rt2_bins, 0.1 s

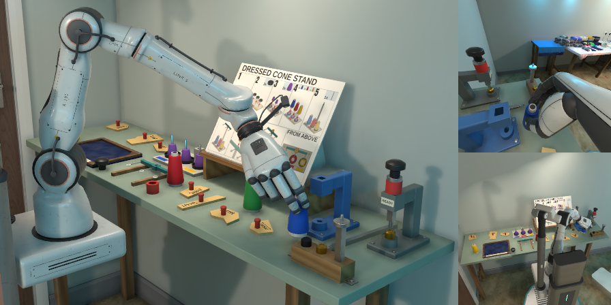R 451 -474 909, 39 -28 -88, -58 -82 0, 32, tips 22 38 176, 33 92 178, 8 92 178, -14 59 82, -31 59 74. Base. Camera -618 -1506 1490, 61 74 -30, 77 -64 0

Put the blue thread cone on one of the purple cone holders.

0 132 144 140 128 128 134 223 128 128 128 128 128 128 128 128 128 128 129 127 128 128 128 128 128 128
